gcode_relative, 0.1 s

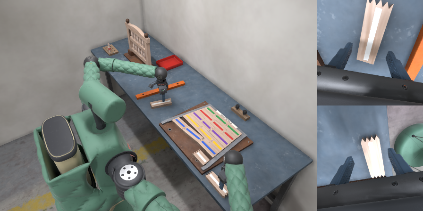R 539 -365 847, 0 0 -100, -100 -6 0, 73. L 601 440 820, 0 0 -100, 26 97 0, 73. Camera -50 -843 2068, 32 66 -68, 88 -48 -6

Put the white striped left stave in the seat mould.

T1 G91 G1 X0.0 Y0.1 Z0.0
T2 G91 G1 X0.4 Y0.1 Z-4.2
